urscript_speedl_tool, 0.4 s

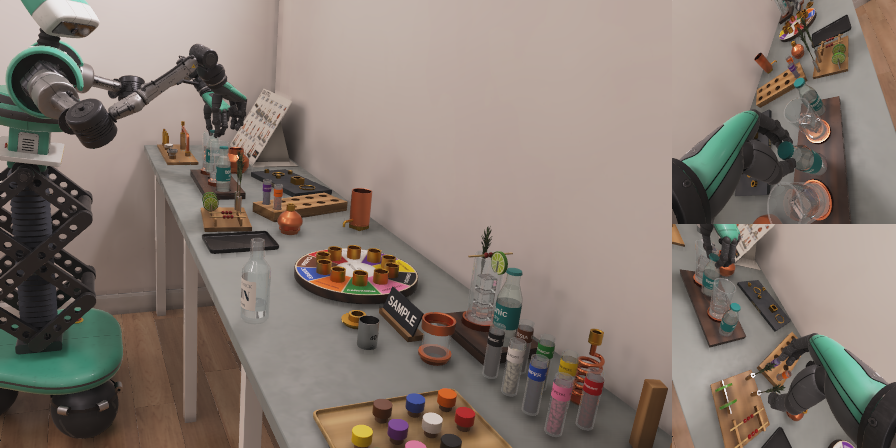R -288 299 1782, 0 100 1, 57 -1 82, 52, tips 15 13 124, 24 80 125, 6 80 125, -10 40 66, -22 39 59. L -387 386 2149, -1 100 -1, -78 0 62, 16, tips 15 -30 124, 24 -62 126, 6 -59 125, -10 -43 56, -22 -42 51. Base. Camera 568, 2 30 95, 100 -7 0

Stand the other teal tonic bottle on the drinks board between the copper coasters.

speedl(in_tool([0.000, 0.000, 0.000, 0.00, 0.00, 0.00]), a=5) # right
rq_move(116) # right
set_thumb([0.000, 0.000, 0.000]) # right
set_index([0.000, 0.000, 0.000]) # right
set_middle([0.000, 0.000, 0.000]) # right
set_ring([0.000, 0.000, 0.000]) # right
set_little([0.000, 0.000, 0.000]) # right
speedl(in_tool([-0.003, -0.006, 0.013, 0.02, 0.00, 0.00]), a=5) # left
rq_move(252) # left
set_thumb([0.000, 0.000, 0.000]) # left
set_index([0.000, 0.000, 0.000]) # left
set_middle([0.000, 0.000, 0.000]) # left
set_ring([0.000, 0.000, 0.000]) # left
set_little([0.000, 0.000, 0.000]) # left
set_base([0.000, 0.000, 0.000])
